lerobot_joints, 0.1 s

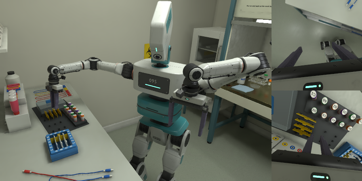R joints 112 91 -110 79 -89 84 -12, 388 -633 115, 14 1 -99, 1 100 1, 28. L joints -15 129 35 119 -50 85 -136, 342 278 280, 0 0 -100, 0 -100 0, 128. Torso joints 338. Base. Camera 1074 496 781, -76 -50 -41, -56 83 2
{"right_j1.pos": 112.4, "right_j2.pos": 91.3, "right_j3.pos": -110.1, "right_j4.pos": 78.9, "right_j5.pos": -88.7, "right_j6.pos": 84.4, "right_j7.pos": -11.7, "right_grip.pos": 22, "left_j1.pos": -14.6, "left_j2.pos": 128.5, "left_j3.pos": 35.3, "left_j4.pos": 119.3, "left_j5.pos": -50.1, "left_j6.pos": 84.6, "left_j7.pos": -135.6, "left_grip.pos": 100, "t1.pos": 337.5, "forward.pos": 0.0, "left.pos": 0.0, "turn_left.pos": 0.0}

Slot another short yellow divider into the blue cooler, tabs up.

{"right_j1.pos": 110.2, "right_j2.pos": 87.0, "right_j3.pos": -110.1, "right_j4.pos": 68.5, "right_j5.pos": -87.9, "right_j6.pos": 82.9, "right_j7.pos": -9.1, "right_grip.pos": 22, "left_j1.pos": -14.6, "left_j2.pos": 128.6, "left_j3.pos": 35.3, "left_j4.pos": 119.2, "left_j5.pos": -50.1, "left_j6.pos": 84.6, "left_j7.pos": -135.6, "left_grip.pos": 100, "t1.pos": 337.5, "forward.pos": 0.0, "left.pos": 0.0, "turn_left.pos": 0.0}
